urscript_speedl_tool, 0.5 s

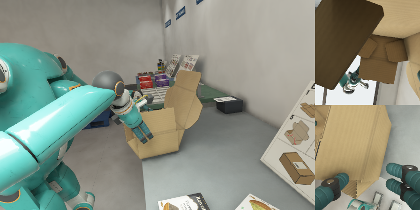R -76 248 548, 19 77 61, 48 47 -74, 47, tips 0 -33 146, 12 32 146, -12 32 147. L -117 302 845, 13 22 -97, 98 10 16, 126, tips 0 75 146, 12 -74 146, -12 -74 147. Base. Camera 1197, -3 29 96, 100 9 0

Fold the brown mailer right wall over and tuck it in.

speedl(in_tool([0.009, 0.063, -0.012, 0.02, 0.04, -0.22]), a=5) # right
rq_move(157) # right
set_thumb([0.000, 0.000, 0.000]) # right
set_index([0.000, 0.000, 0.000]) # right
set_middle([0.000, 0.000, 0.000]) # right
speedl(in_tool([-0.006, 0.000, 0.000, 0.00, 0.00, 0.00]), a=5) # left
rq_move(0) # left
set_thumb([0.000, 0.000, 0.000]) # left
set_index([0.000, 0.000, 0.000]) # left
set_middle([0.000, 0.000, 0.000]) # left
set_base([0.000, 0.000, 0.000])
